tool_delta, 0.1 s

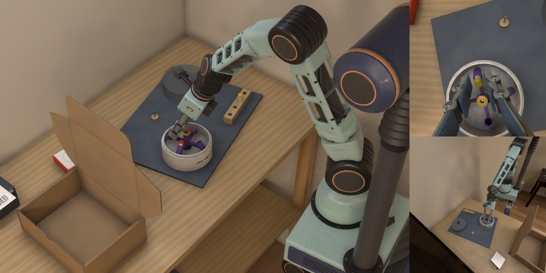R -89 1322 1348, -38 91 18, 44 1 90, 24. Base. Camera 1418, -1 71 71, 100 1 0

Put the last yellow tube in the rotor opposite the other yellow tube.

R500500500500500500499 B500500500
